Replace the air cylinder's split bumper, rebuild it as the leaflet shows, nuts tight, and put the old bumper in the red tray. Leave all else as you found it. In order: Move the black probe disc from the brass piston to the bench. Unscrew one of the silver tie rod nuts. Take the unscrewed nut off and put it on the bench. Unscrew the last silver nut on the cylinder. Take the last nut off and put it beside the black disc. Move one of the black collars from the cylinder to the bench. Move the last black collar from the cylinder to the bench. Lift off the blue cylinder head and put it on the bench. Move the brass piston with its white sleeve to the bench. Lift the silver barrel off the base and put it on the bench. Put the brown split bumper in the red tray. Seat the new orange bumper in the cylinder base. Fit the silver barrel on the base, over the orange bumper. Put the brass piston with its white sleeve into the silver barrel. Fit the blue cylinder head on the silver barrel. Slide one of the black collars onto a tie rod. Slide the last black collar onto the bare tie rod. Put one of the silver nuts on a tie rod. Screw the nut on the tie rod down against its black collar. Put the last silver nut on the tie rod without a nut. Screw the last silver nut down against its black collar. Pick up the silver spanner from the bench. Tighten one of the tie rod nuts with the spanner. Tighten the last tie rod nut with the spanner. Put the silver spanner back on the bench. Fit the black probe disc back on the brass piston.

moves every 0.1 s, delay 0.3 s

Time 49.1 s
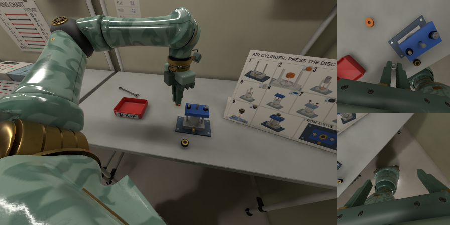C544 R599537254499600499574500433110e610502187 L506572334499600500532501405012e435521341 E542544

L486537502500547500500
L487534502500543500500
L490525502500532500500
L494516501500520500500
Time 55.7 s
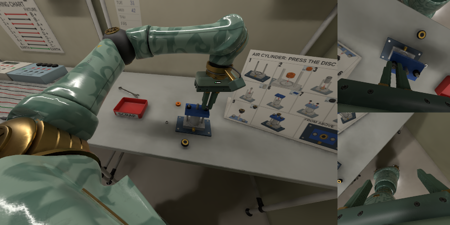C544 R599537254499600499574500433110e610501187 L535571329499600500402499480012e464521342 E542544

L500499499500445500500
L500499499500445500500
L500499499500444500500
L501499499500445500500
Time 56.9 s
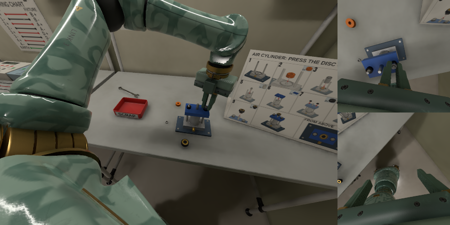C544 R599537254499600499574500433110e610501187 L535571329499600500584501446012e465501333 E542544

L501498499500481500500
hold
hold
L500499499500500500500
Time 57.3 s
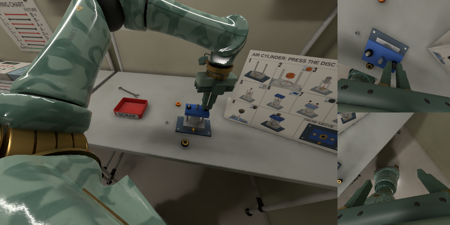C544 R599537254499600499574500433110e610502187 L535572329498600500600502510012e465501333 E542544

hold
hold
hold
L500499499500501500510
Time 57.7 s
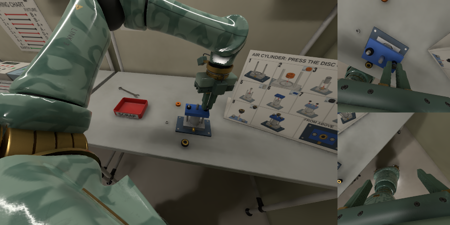C544 R599537254499600499574500433110e610502187 L535572329498600500599502512012e465500333 E542544

L500499499500501500508
hold
L500500500
L500500500500503500500
L500499500500522500500
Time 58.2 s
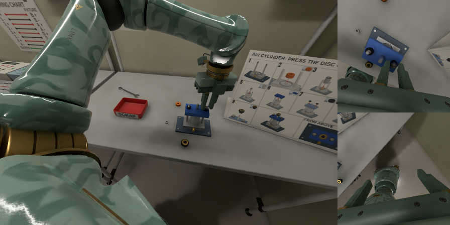C544 R599537254499600499574500433110e610502187 L535571329498600500599502511020e465500333 E542544

L500499500500545500500
L499500500500557500500
L499500500500559500500
L499499499499559500500
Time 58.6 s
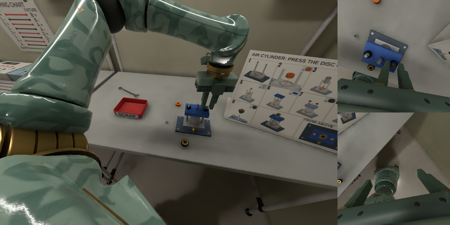C544 R599537255499600499574500433110e610502187 L535571329498600500598502478020e465504335 E542544

L499499499499558500500
L500500500500559500500
L500501500500559500500
L499500500500559500500
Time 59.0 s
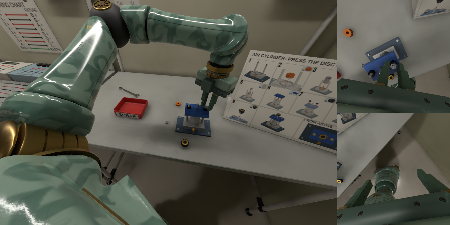C544 R599537254499600499574500433110e610502187 L535571329499600500555501417020e464511338 E542544

L499500500500558500500
L499500499500559500500
L500500499500558500500
L500500500500558500500
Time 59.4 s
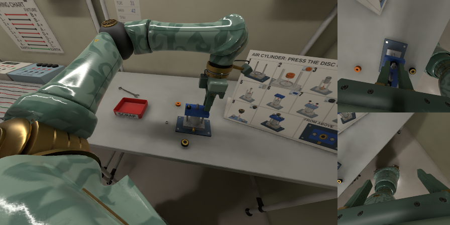C544 R599537254499600499574500433110e610502187 L535571329499600500462500408020e464521342 E542544

L499500500499559500500
L499500500500559501500
L499500500500559500500
L500500499500559500500
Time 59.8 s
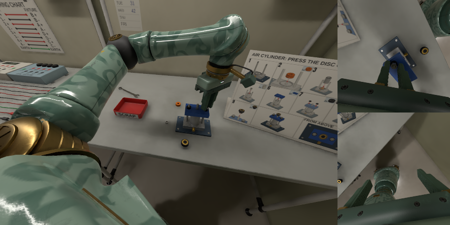C544 R599537254499600499574500433110e610502187 L535571329499600500405499470020e466529343 E542544

L500500499500559500500
L500499499500558500500e503509500
L499499500499559500500e500502500
L499499500499559500500e499500500
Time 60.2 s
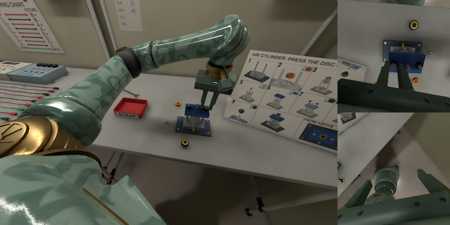C544 R599537254499600499574500433110e610502187 L535571329499600501416499554020e468537344 E542544

L500500500500559500500e499500500
L500500499500558500500e500500500
L500499499499556500500e499498500
L499499499499537500500
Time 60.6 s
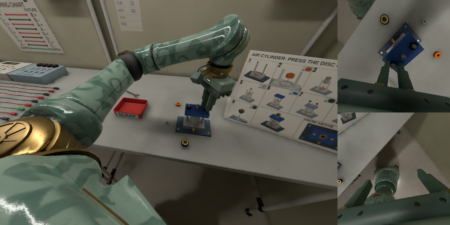C544 R599537255499600499574500433110e610502187 L535572329499600500487499599020e468538344 E542544

L499499500500515499500
hold
hold
L500500499500499500480
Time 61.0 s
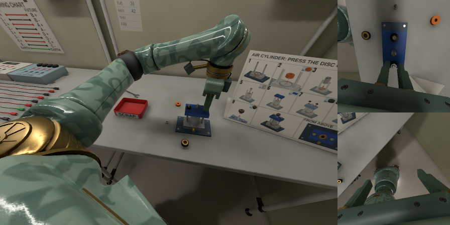C544 R599537255499600499574500433110e610502187 L535572329499600500541500591020e468538344 E542544

hold
hold
hold
L500500500500497500500
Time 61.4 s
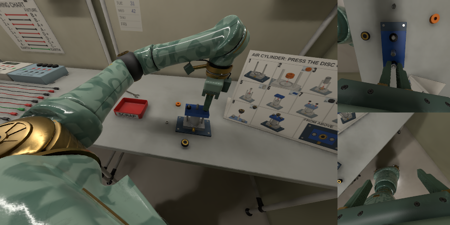C544 R599537255499600499574500433110e610502187 L535572329499600500541500591012e468538344 E542544

L500500500500478501500
L500499500500456500500
L500499500500444500500
L500499500501441500500
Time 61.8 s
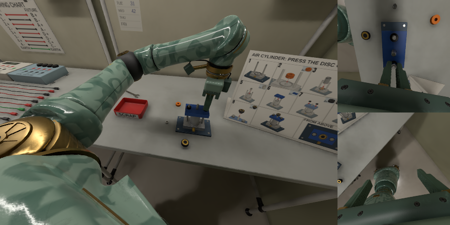C544 R599537255499600499574500433110e610502187 L535572329499600500529500596012e468537344 E542544

L500499500501441501500
L500499500501441500500
L500499500501441500500
L500499500500441500500
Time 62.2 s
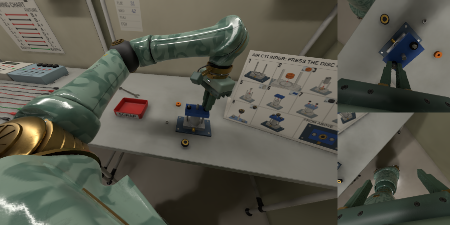C544 R599537255499600499574500433110e610502187 L535572329499600500447499585012e466528343 E542544

L500499500500442500500
L500499500501442500500
L500499500501441501500e500477492
L500499499500441501500
